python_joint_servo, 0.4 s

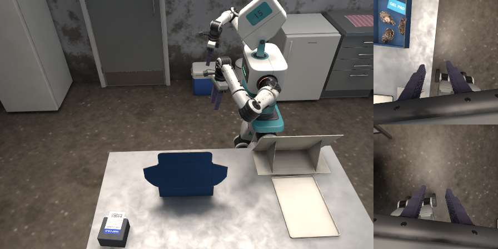R joints 140 58 -109 126 -63 93 -101, 345 -240 335, 14 -4 -99, -26 -97 0, 50. L joints 113 58 -77 126 111 -107 85, 347 239 336, 14 4 -99, 26 -97 0, 52. Torso joints 393. Base. Camera 501 1534 1333, 0 -75 -66, -100 1 -2
right.servo_j([2.452, 1.012, -1.908, 2.199, -1.104, 1.632, -1.758])
right.gripper.move(0.050)
left.servo_j([1.965, 1.021, -1.352, 2.193, 1.930, -1.873, 1.490])
left.gripper.move(0.052)
torso.move(0.393)
base.move(0.000, 0.000, 0.000)

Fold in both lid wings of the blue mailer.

right.servo_j([2.449, 1.010, -1.910, 2.195, -1.105, 1.631, -1.761])
left.servo_j([1.963, 1.019, -1.354, 2.188, 1.928, -1.873, 1.487])
base.move(0.073, 0.000, 0.000)
